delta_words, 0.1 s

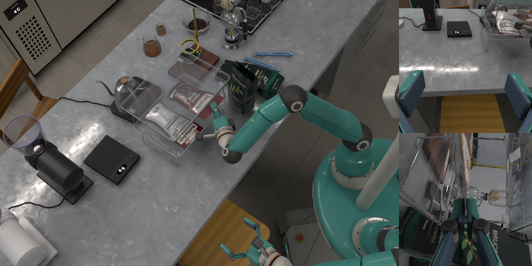R -59 1409 911, -26 14 95, -13 -98 11, 2. L -5 1310 387, -71 26 66, 68 0 73, 96. Camera 1572, -7 87 49, 100 8 0

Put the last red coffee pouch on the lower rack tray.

R left 15 down 7 away 10 tipright 1 close 2 L right 0
